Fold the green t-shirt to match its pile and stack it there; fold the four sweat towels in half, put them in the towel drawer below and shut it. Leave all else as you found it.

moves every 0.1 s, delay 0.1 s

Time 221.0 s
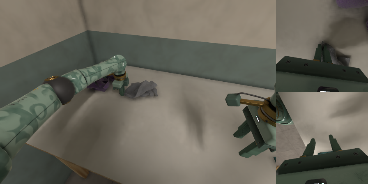C542 R574585286500600500531500595047e627523237 L478625381502600504531496595006e436562319 E518542

hold
hold
L498505498499500500490
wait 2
L499496497
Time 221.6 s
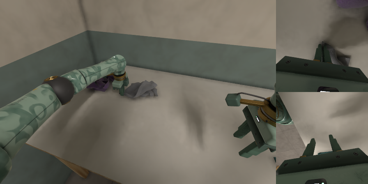C542 R574585286500600500531500595047e627523237 L478625381502600504531496595004e435562319 E518542

L499485495
L501471494
L502462493
L503460491500501499500e487480502
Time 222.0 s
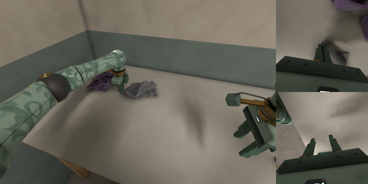C542 R574585286500600500531500595047e627523237 L478617379502600504531496595004e432560319 E518542

L503460491501501497500
L504461490502500496500
L505461488503500495500
L505461486503500495500
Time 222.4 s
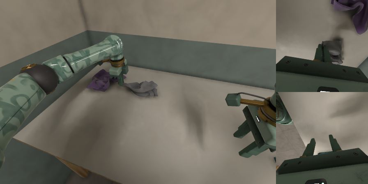C542 R574585286500600500531500595047e627523237 L480600375506600507531492595004e426552320 E518542

L506462485503500495500
L507462484503500495500
L507462482503500495500
L507463480503500495500
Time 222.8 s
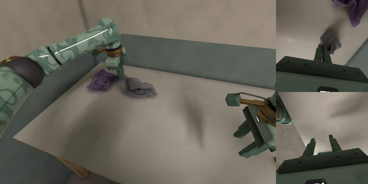C542 R574585286500600500531500595047e627523237 L482583368513598512530484594004e419546319 E518542

L507465480503500496500
L506472484503500497500
L505481488502500497500
L503490493
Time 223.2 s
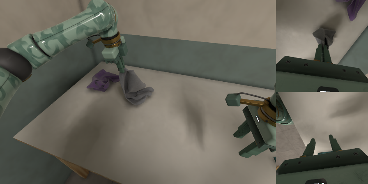C542 R574585286500600500531500595047e627523237 L485570362518597516529479593004e414539317 E518542

hold
hold
hold
hold
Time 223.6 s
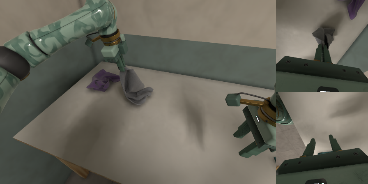C542 R574585286500600500531500595047e627523237 L485568360520597517529478593004e414538317 E518542

R500501500e500499500 L500496500e499495499
Re499497500 L500492499e499491498
Re499495500 L499489499e500488497
Re498493500 L499486499e500486496
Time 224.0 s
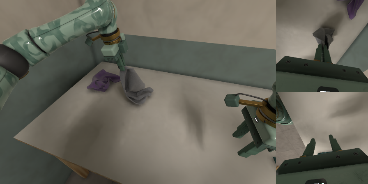C542 R574586287500600500531500595047e626523237 L485567360520597517529478593004e414537317 E518542

Re498491500 L500484499501500500500e501484496
R500501499e498491500 L500483499e501483496
Re498492499 L500481500e502482496
Re498491500 L500479500e502480495
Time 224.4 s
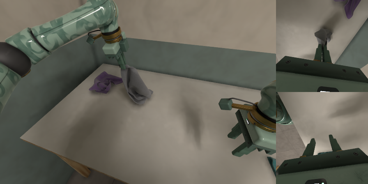C542 R575593289500600500531500595047e626525240 L486567363519597517529478593004e415536318 E518542

R499500499e497489500 L500479499e502479495
Re497489500 L499480499e502480495
Re497488500 L499481500e502480495
Re496487500 L500481500e502479495
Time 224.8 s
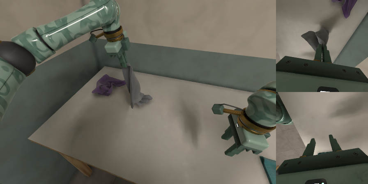C542 R576603293500600500531500595047e626531244 L487567367519597517529478593004e417537320 E518542

R500499499e496488500 L500483500e502481496
Re497491500 L500485500e501484497
Re498493500 L500487500e501488498
Re499495500 L500490500e501491498
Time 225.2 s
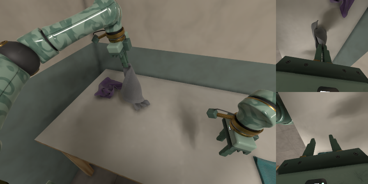C542 R577611296500600500531500595047e626534247 L488568370519597517529478593004e419537321 E518542

R500498500 L500493500e501493499
hold
hold
hold
